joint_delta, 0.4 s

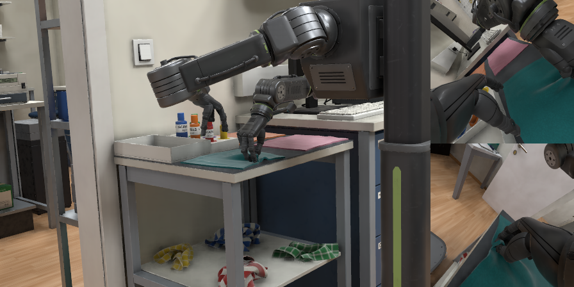R joints 63 18 -93 117 56 -55 10, 304 111 814, -1 0 -100, -1 100 0, 0, tips 13 37 102, 21 49 105, 4 48 104, -9 36 47, -19 35 42. L joints 62 48 -68 105 95 -66 -40, 462 106 881, 0 0 -100, -1 100 0, 78, tips 12 4 105, 20 -85 106, 6 -87 106, -8 -33 55, -18 -33 50. Torso joints 679. Base. Camera -671 1260 1095, 69 -71 -15, -72 -69 -5

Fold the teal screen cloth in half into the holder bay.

R496496498521474481528500t506533477i495477488m499480488r500500500l500500500 L470501488502474527490490t500496499i500506500m500508500r500499500l500500501
